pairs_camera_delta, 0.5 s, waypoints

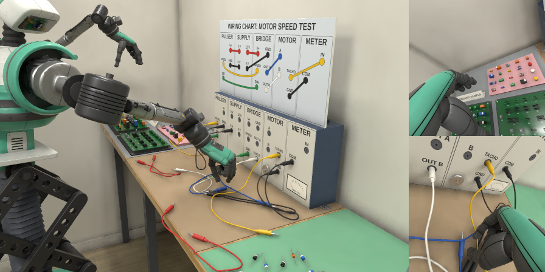R 59 133 1079, 3 91 40, 98 5 -20, 7, tips 15 31 124, 16 62 125, 7 43 74, -10 40 66, -21 39 60. L -319 -308 1466, 2 95 31, -70 23 -67, 96, tips 15 12 123, 21 -106 124, 4 -106 125, -13 -107 122, -28 -104 102. Base. Camera 510, -1 -95 -31

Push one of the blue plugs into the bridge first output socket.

R: position x=+3 y=+3 z=+13 rotation rx=+0.1 ry=-2.7 rz=-0.9 grip=-4 thumb thumb_x=+0 thumb_y=+3 thumb_z=+0 index index_x=+0 index_y=-2 index_z=-1 middle middle_x=+0 middle_y=+0 middle_z=+0 ring ring_x=+0 ring_y=+0 ring_z=-1 little little_x=-1 little_y=+0 little_z=-1 | L: position x=+0 y=+0 z=+0 | base forward=+0 left=+0 turn_left=+0.0
